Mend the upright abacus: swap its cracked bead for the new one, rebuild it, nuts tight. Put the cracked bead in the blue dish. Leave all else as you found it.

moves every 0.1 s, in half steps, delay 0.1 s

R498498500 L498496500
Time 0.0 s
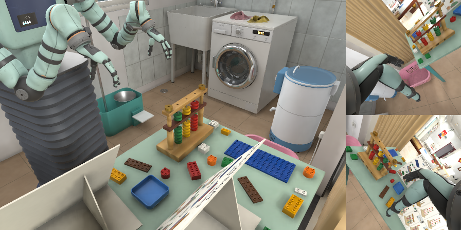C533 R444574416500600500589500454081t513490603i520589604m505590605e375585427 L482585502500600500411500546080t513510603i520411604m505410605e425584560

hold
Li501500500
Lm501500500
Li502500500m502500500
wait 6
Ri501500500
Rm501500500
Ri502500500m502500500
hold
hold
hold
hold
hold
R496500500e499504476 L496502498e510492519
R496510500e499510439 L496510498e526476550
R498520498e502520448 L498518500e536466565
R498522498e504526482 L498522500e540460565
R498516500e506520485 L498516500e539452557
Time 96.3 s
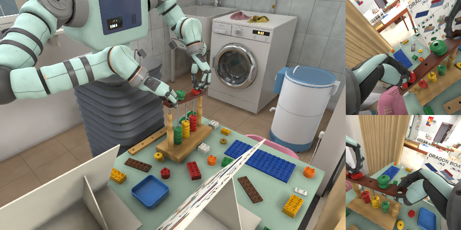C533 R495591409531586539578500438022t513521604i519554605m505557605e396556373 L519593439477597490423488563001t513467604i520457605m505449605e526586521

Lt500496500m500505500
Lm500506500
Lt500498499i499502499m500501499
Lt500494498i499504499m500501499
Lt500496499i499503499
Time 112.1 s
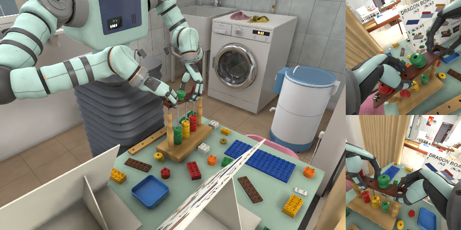C533 R495591409531587539579500438022t512521604i521553605m504557605e396555373 L510597428463591480426485566027t513480605i520440606m506441606e522588518

Lt502479493i498514496m499512495
Lt502477492i498515496m499513495
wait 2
R500498502500500498500 L500496504500500498500
R498498502500500496500 L498496504500498496500
R498498502500500496500 L498496502500498496500
R498498502500500496500 L500494504502500496500
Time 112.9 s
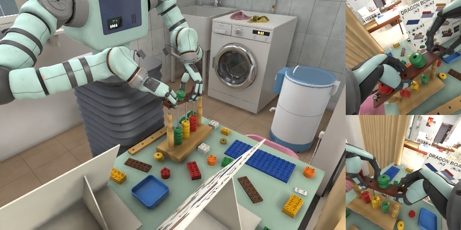C533 R495591409533586540579499438022t513521604i521553605m504557605e395556374 L509597428466592480425486565024t513479604i520442606m505442605e522588517

R498498502500500496500 L500492504502500496500
R498496502503500494500 L498490502500500496500
R496496500503500494500 L498488502501500494500
R496496500501500494500 L498486502503500494500
R494496501501500492500 L498484502503500492500
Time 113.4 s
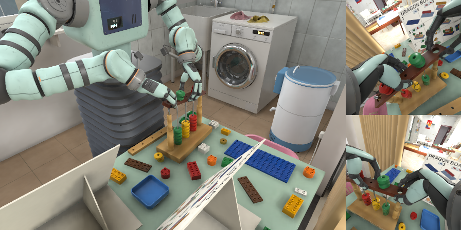C533 R495591409536583542579497439022t513521604i521553605m504557605e393556374 L509597428469593482425488565024t512479604i520442606m505442605e521588516

R494496499503500492500t503524491i498493497m501485493 L496484502503500490500
R496496500503500490500 L496484502503498490500
R496496500503500490500 L498478502503498490500
R496498500503500490500 L498478504503500490500
R496498500503500488500 L498480502503500488500
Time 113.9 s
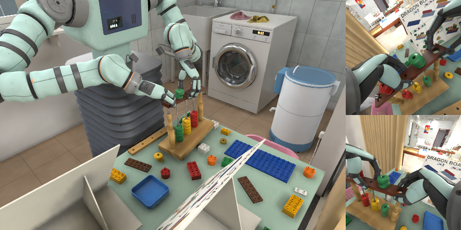C533 R494591408544578545579491439022t514521604i521554605m505557605e387558376 L509593428479597485423493564024t512479604i520442606m505442605e520587511

R498498502503500490500 L498484502503500488500e502492484
R498498502503500492500 L498484504503500490500e510488487
R500496502503500492500 L500482504503500494500e514488488
R500494502 L500484502e513488490
L500488502500500498500e509492495
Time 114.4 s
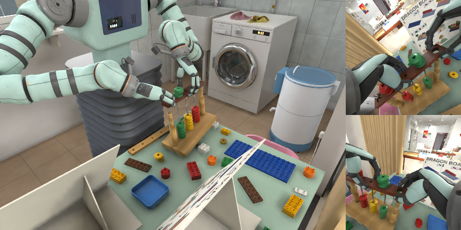C533 R494590408549573547578487439022t514521604i521554605m505557605e384559378 L509591427486598488423496563024t512479604i520442606m505442605e521585508

Le504496498
hold
hold
L500492504
L500494504498500502500
R500498504498500502500
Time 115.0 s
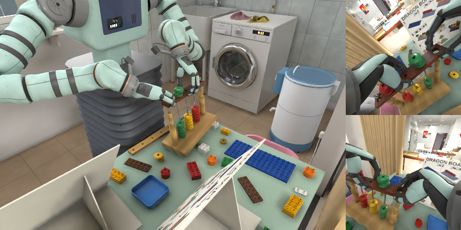C533 R494590408549573547578487439022t514521604i521554605m505557605e384559378 L509591427486598488423497563024t512479604i520442606m505442605e522584507

R500498504496500503500t501523493i497491498 L500496504496500503500
R502498504493502505500 L500498504494500503500
R502498504494502503500 L501498506494500503500
R501498506494500503500 L501498506493500505500
R501498506493500505500 L501500506493500505500
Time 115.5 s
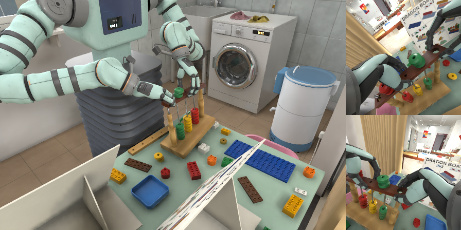C533 R494590408547577544578487439022t514521604i520554605m505557605e385559377 L509593427483597483423497563024t512479604i520442606m505442605e524585511

R501498506493500505500 L503500506494500503500
R503498506493500505500 L503500506494500503500
R503498506493500505500 L503500508493500505500
R503498508494500503500 L503502508495500505500
R503500506496502503500 L503502506496500503500t501477493
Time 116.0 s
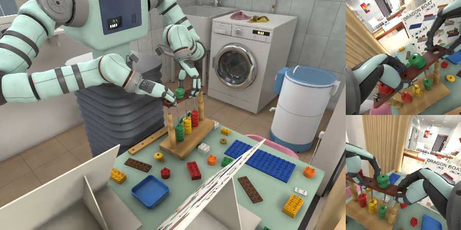C533 R494590409543581540579487440022t514521604i520554605m505557605e388559377 L509594428479595478423497563024t512479604i520442606m505442605e525585515

R502500504496502503500 L501502506496500502500
R502498504 L499500506498500502500
R502498502 L500500504
R498500500500500500500
R498502500502500498500 L498498500502500498500
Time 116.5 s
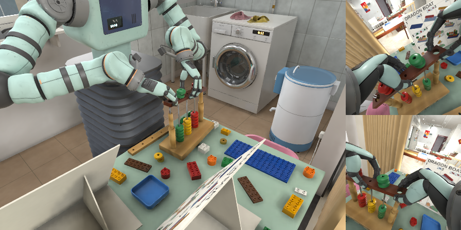C533 R495591410542583537579487440022t513521604i519554605m505557605e391561377 L510596429477594476423497563024t512479604i519442606m505442605e526586518

R496504498502500496500 L496498500504500497500
R496506498504500497500 L496498500505500495500
R496506498504500497500 L496498500505500495500
R496506498505500495500 L498498500505500495500
R496506498507500495500 L498498500507500495500
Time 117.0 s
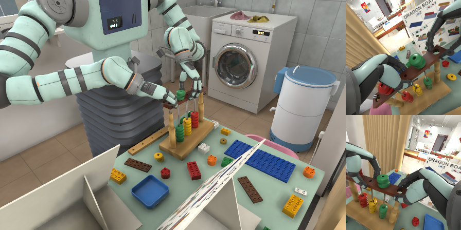C533 R495593410544580540579487440022t513521605i519554605m505557605e388561378 L510596429480596479422497563024t512479604i519442606m505442605e525586516

R496506498507500495500 L498496500507500495500
R496504498507500495500 L496494500507502495500
R496506498507502495500 L496494500507502495500
R498506498507502495500 L498494500507500495500
R498504500507500495500t501524492i499492497 L498494500507500495500e502496486
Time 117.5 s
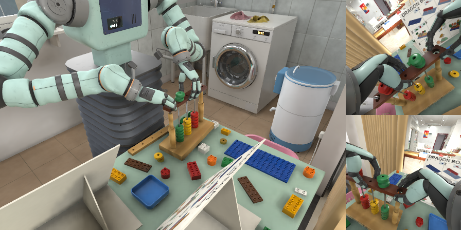C533 R495595409548575546578487439022t514521605i519554605m505557605e385563380 L510596429484598486423497563024t512479604i519442606m505442605e523586512

R498504500505500495500 L498494500505500495500
R498504498504500497500 L498496500505500495500
R498502500504500497500 L496496502504500497500
L496496502504500498500
R498500500
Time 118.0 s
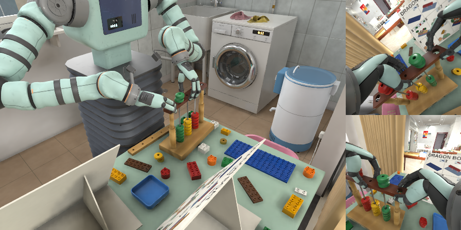C533 R495596409551570550578487439022t514521604i520554605m505557605e383564381 L510596428489599491422497563024t512479604i519442606m505442605e522585508

R498500500500502500500
hold
hold
R500498502500500500500 L500494504
R502494504 L501492506
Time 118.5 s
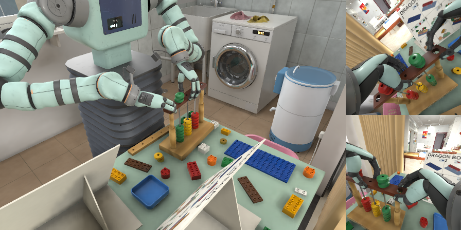C533 R495596409552570550578487438022t514521604i520554605m506557605e383565381 L510596428489599492422497562024t512479604i519442606m505442605e522585508

R503492506 L503490506
R503490506 L503490508
R503490506 L503492508
R503488506 L503490506t502477492m500511497
R503486506 L503486506
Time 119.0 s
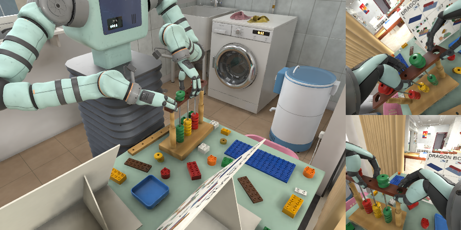C533 R496595410552570550578487439022t514521604i520554605m506557605e384565381 L511594430489599492422497563024t512479605i520442606m505442605e522585509

R502484504 L501484506
R500484504 L500482504
R500482502t500524492 L500482504
R500482502 L500484504
R500486502e505488491 L500486504
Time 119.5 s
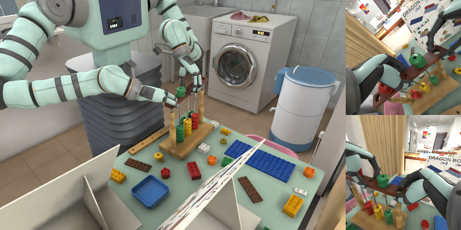C533 R496591411551570550578487438022t513521604i520554605m505557605e385564380 L511591430489599492422497563024t512479604i520442606m505442606e521586508

R500492502 L500490502
L500494502
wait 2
Rt500518494i499494498m499488495
Rt500506499i500498500m500496499
Rt500499500i500501500m500501500
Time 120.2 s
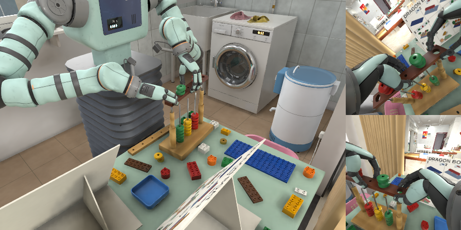C533 R496590411552570550578487438022t513521604i520554605m505557605e385563379 L511590430489599492422497563024t512479604i520442606m505442605e521586507

Rt500499500i500502500
Rt500498500i500503500m500501500
Rt500498500i500503500m500502500
Rt500495500i500507500m500506500
Rt499492500i500510500m500508500
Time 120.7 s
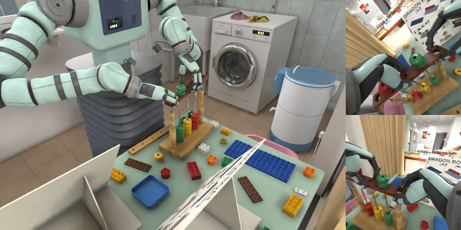C533 R496590410552570550578487438028t513518605i520556605m505560605e385563379 L511590430489599492422497563024t512479604i520442606m505442605e521586507

Rt499494500m500505500
Rt500497500
hold
Rt500501500
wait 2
R498496502
R494490497
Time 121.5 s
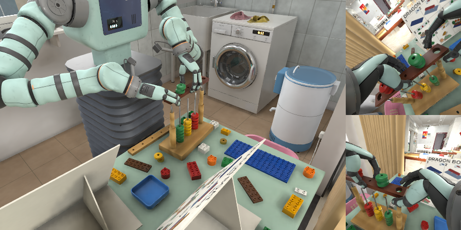C533 R496590410552570550578487438042t513512605i520566605m505566605e385562379 L511590430489599492422497563024t511479604i520442606m505442606e521586507

R491484495
R485478490
R483474488 L501496506
R494482497492496503500 L515494526e517498524
R507492511483494506500 L529492546
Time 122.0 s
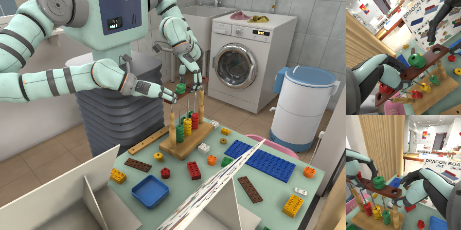C533 R493586407551570549578486439042t513512605i520566605m505566605e383556377 L511589431489599492422497563024t511479604i520442606m505442606e522586509

R515498522477490509500 L539494559
R519498528472488513500 L542496566
R520498531470488513500 L544494566
R521498529468486512500 L544494566
R519500528468486514500 L542496568e525488578
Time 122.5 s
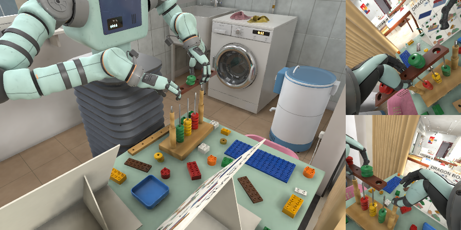C533 R497587413539585535585481451042t513512605i520566605m505566605e396557374 L523588447489599491422497563024t511479604i520442606m505442606e528586527

R519500528468486514500 L542498568e522486581
R518498530468486512500 L544500566
R518500530468488512500 L544502566
R519500528468488512500 L542502566t504477492m499512495
R519500528468486512500 L541502563
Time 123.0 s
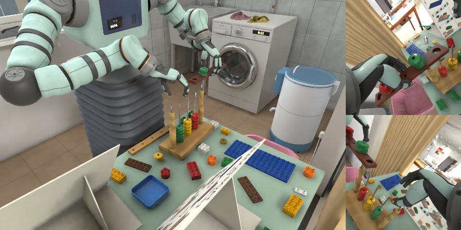C533 R502588419526596513592479467042t513512605i520566605m505566605e412557373 L534589464489599491422497563024t511479604i520442606m505442606e531583546

R519500528468486512500 L537502557
R519500528468488512500 L529504546
R517502528468488512500 L515502526
R517502528470486513500e570488521 L505498509500500498500
R517502526470486513500e568486524
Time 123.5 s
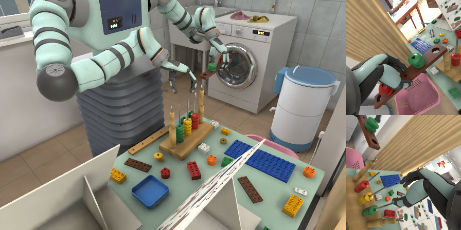C533 R507589426514598485598484485042t513512605i520566605m505566605e431557378 L543590477489599492422497563024t513479604i520442606m505443605e528579563

R515506524470488513500e559492527
R510514519479492510500 L496496500
R504522515487496505500
R501544508
R498562502500498500500
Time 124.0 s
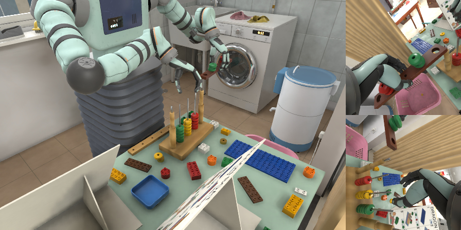C533 R511594431507593464600491498042t513512605i520566605m505566605e444558385 L543590477490599492422497563024t513479604i520442606m505443605e528579563

R496562498
R496550500
R498526500
R498506500
Lt501477492m500511496
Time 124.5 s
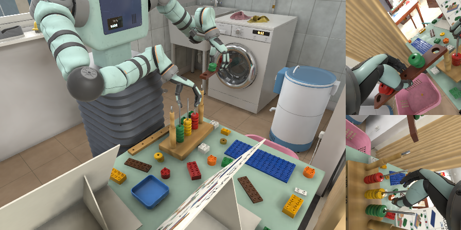C533 R511607431507593464600492498042t513512605i520566605m505566605e442563386 L543590477490599492422497563024t513479604i520442606m505443605e528579563

hold
hold
hold
R496496500
L496498498
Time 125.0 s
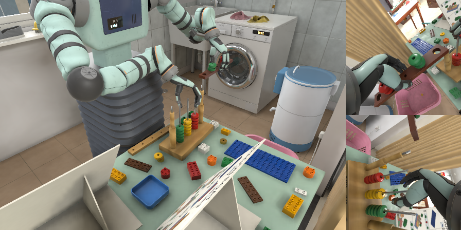C533 R511607431507593464600492498042t513512605i520566605m505566605e442563386 L543590477490599492422497563024t511480604i520443606m505443605e528579563

R496498500
Re504494498
hold
hold
R498514500
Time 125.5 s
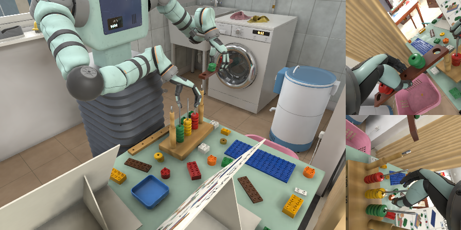C533 R511607431507593464600491498042t513512605i520566605m505566605e442562386 L543591477490599492422497563024t511480604i520443606m505443605e528579562

R496532498
R496542498498500500500
R496542500
R496540502e497510508
R498536502e501508506
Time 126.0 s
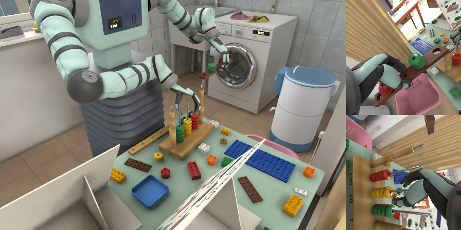C533 R511618431507593463600492498042t513512605i520566605m505566605e440566388 L543590477490599492422497563024t511480604i520443606m505443605e528579562

R498530500 Lt504476492
R498522500
R498510500
hold
hold
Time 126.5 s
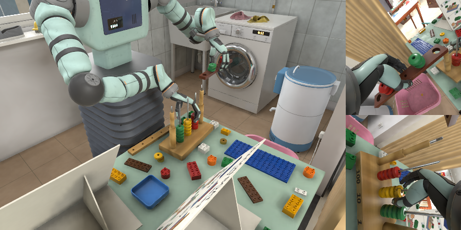C533 R511624431507593463600491498042t513512605i520566605m505566605e440568389 L543591477490599492422497563024t512480604i520443606m505443605e528579562

Rt500503500i500497500m500497500
Rt500505500i500495500m500495500
Rt500505500m500495500
Rt500505500i500495500m500495500
Rt500505500i500495500m500495500
Rt500505500i500495500m500495500
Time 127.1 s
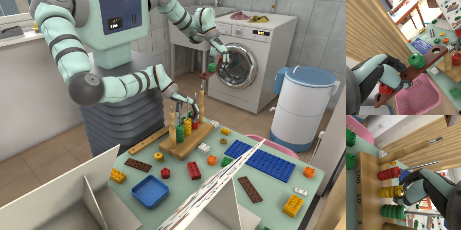C533 R511624431507593464600491499029t513518605i520560605m505559605e440568389 L543591477490599492422497563024t512480604i520443606m505443605e528579562

Rt500505500i500495500m500495500
Rt500503499i500499500m500499499
Rt500507498i500498499m500497498
Rt501512497i499496499m500495498
R498496500t501513497i499494499m500494498
R498486500i499494499m500493498
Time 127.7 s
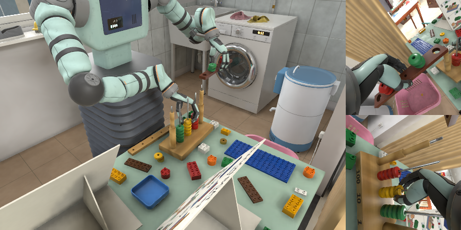C533 R511624431507593464600491499025t513520604i520558605m505558605e440568389 L543591477490599492422497563024t512480604i520443606m505443605e528579562

R498472500
R498454500
R498442500e505478489
R498438500e510474487
R498436500e509476489
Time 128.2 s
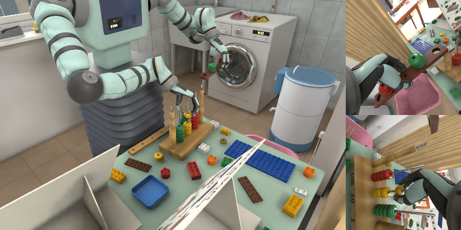C533 R511615431508593464600491499024t513520604i520557605m506557605e441565387 L543590477490599492422497563024t512480604i520443606m505443605e528579562

R498444500e507482491
R498454500e507484495
R498474500
hold
R498496500
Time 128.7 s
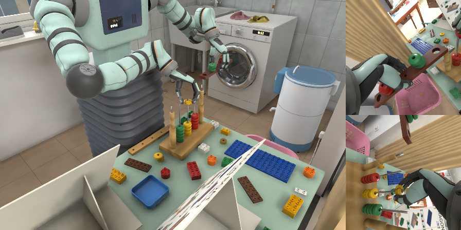C533 R511603431507593464600492499024t513520604i520557605m506557605e442560385 L543590477490599492422497563024t512480604i520443606m505443605e528579562

hold
R498492500
R498474500
R496454500
R496446500
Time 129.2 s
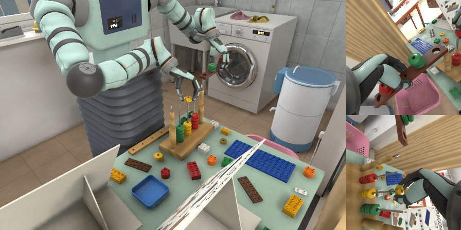C533 R511597431508593464600491499024t513520604i520557605m506557605e443559384 L543591477490599492422497563024t512480604i520443606m505443605e528579562

R499448494 Lt502476492
R499466476
R499484456500502500500
R500494430e460470463
R497500411500502500500e445466457
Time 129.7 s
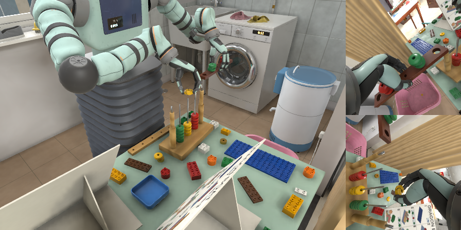C533 R511590421507593464600492498024t513520604i520557605m506557605e439552378 L543591477490599492422497563024t512480604i520443606m505443605e528579562

R487514406e432478462
R477528407500502498500e425488471
R468542416
R459550424500502500500
R454556430
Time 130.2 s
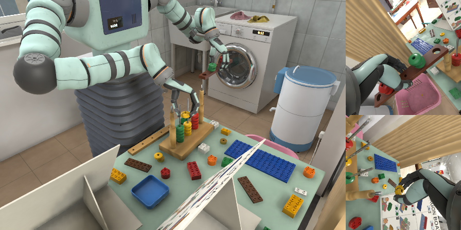C533 R506598398507593464600491496024t513520604i520557605m506557605e422549372 L543590477490599492422497563024t512480604i520443606m505443605e528579562

R454560434500502500500
R451564440500504500500
R449564441e447504502
R448564443e451502502
R448564443500502500500e457508505
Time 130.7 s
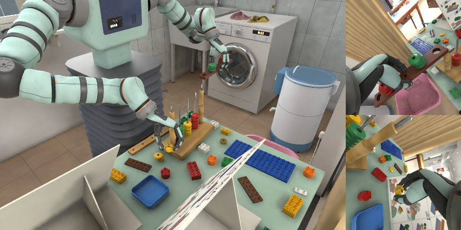C533 R491618379506593464599492494024t513520604i520557605m506557605e402550371 L543590477490599492422497563024t512480604i520443606m505443605e528579562

R448564443e461512507
R452562446500502498500e469512508
R459550455e477512509
R470534468498502500500
R484516484
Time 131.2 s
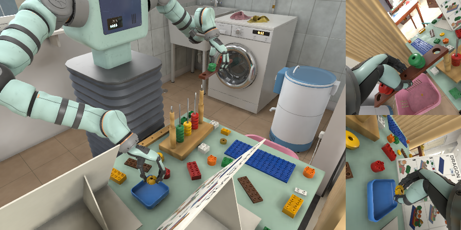C533 R480633366506593464599491493024t513520604i520557605m506557605e394553372 L543590477490599492422497563024t512480604i520443606m505443605e528579562

hold
hold
hold
Rt499512497m500495498
hold
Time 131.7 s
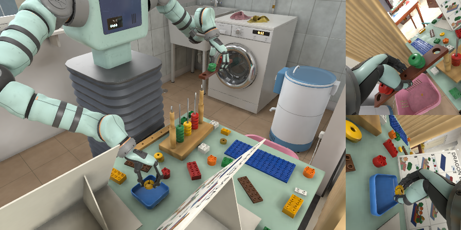C533 R479634365505593463599491492024t513520604i520557605m506557605e393554373 L543590477490599492422497563024t512480604i520443606m505443605e528579562

R500498502
hold
R500496502
R500496502
hold
R500500502
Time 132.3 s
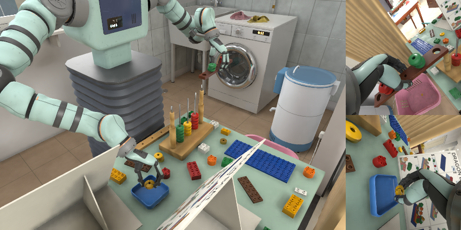C533 R480634365505593463599491492024t512521604i520557605m506558605e393554373 L543590477490599492422497563024t512480604i520443606m505443605e528579562

R500512502t502512497i499494498
R500524500
R500528500
R498528500
R498524502
